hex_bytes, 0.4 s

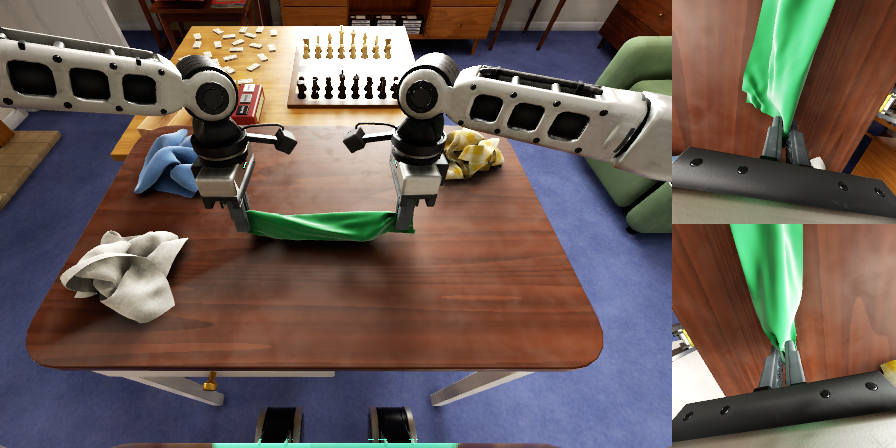R 108 401 298, 0 98 -18, 0 18 98, 5. L -151 401 294, 0 98 -19, 0 -19 -98, 7. Base. Head 0 54. Camera 1260, 0 81 58, 100 0 0

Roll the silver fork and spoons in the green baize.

8027BA76D8DE803801F1E7FF83F76A72A8027FFF82800800800800800
